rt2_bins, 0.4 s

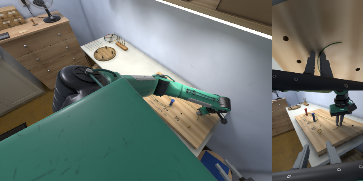R 429 -197 152, 30 91 -28, 95 -31 0, 41. L 647 28 50, 5 19 -98, -94 35 2, 12. Base. Camera 97 56 780, 34 46 -82, 80 -60 0

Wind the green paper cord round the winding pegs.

0 128 128 128 128 128 128 161 127 126 128 109 132 119 227 128 128 128
